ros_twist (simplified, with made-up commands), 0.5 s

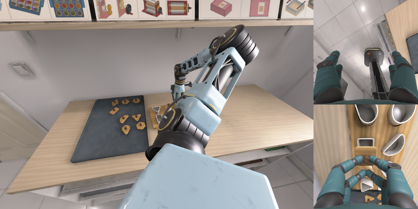R 141 -669 107, 0 0 -100, -55 83 0, 9, tips 19 -12 130, 19 13 130, -19 6 129, -19 -6 129. L 545 190 311, 0 0 -100, 0 -100 0, 112, tips 19 66 131, 19 -66 131, -19 -66 131, -19 66 131. Base. Head -70 42. Camera 81 -80 578, 25 -70 -67, -94 -34 0

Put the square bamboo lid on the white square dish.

right_twist: {linear: {x: -0.029, y: -0.017, z: -0.041}, angular: {x: 0.00, y: 0.00, z: 0.00}}
right_gripper: {position: 0.000}
right_thumb: {thumb_x: 0.000, thumb_y: 0.000, thumb_z: 0.000}
right_index: {index_x: 0.000, index_y: 0.000, index_z: 0.000}
right_middle: {middle_x: 0.000, middle_y: 0.000, middle_z: 0.000}
right_ring: {ring_x: 0.000, ring_y: 0.000, ring_z: 0.000}
left_twist: {linear: {x: 0.000, y: 0.000, z: 0.000}, angular: {x: 0.00, y: 0.00, z: 0.00}}
left_gripper: {position: 0.112}
left_thumb: {thumb_x: 0.000, thumb_y: 0.000, thumb_z: 0.000}
left_index: {index_x: 0.000, index_y: 0.000, index_z: 0.000}
left_middle: {middle_x: 0.000, middle_y: 0.000, middle_z: 0.000}
left_ring: {ring_x: 0.000, ring_y: 0.000, ring_z: 0.000}
cmd_vel: {linear: {x: 0.000, y: 0.000}, angular: {z: 0.000}}
head: {pan: 0.00, tilt: 0.00}
